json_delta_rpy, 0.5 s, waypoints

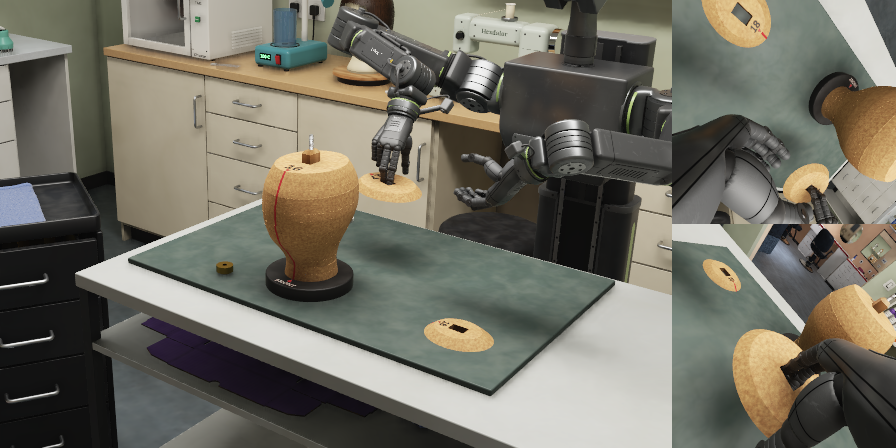R 451 -186 1022, 0 0 -100, 98 18 0, 73, tips 13 -11 103, 17 83 106, 4 66 107, -8 33 55, -18 33 50. L 584 32 1103, -17 -98 5, -7 6 100, 46, tips 13 -10 104, 17 -68 105, 3 -69 106, -10 -69 102, -23 -70 92. Base. Camera 1923 733 1591, -76 -54 -36, -59 81 2

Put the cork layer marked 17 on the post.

{"right": {"position": {"x": 80.4, "y": 81.6, "z": 72.7}, "rotation": {"roll": 1.0, "pitch": -1.7, "yaw": 40.6}, "grip": 0.91, "thumb": {"thumb_x": 0.0, "thumb_y": -0.2, "thumb_z": 0.6}, "index": {"index_x": 4.0, "index_y": 9.0, "index_z": -3.6}, "middle": {"middle_x": -0.3, "middle_y": -7.7, "middle_z": -1.5}, "ring": {"ring_x": -0.1, "ring_y": 0.0, "ring_z": -0.1}, "little": {"little_x": -0.3, "little_y": -0.8, "little_z": 0.5}}, "left": {"position": {"x": 0.9, "y": 0.3, "z": 0.0}, "rotation": {"roll": 0.0, "pitch": -0.1, "yaw": 0.2}, "thumb": {"thumb_x": 0.0, "thumb_y": 0.8, "thumb_z": 0.1}, "middle": {"middle_x": 0.0, "middle_y": 0.1, "middle_z": 0.0}, "little": {"little_x": 0.0, "little_y": -0.1, "little_z": 0.0}}}
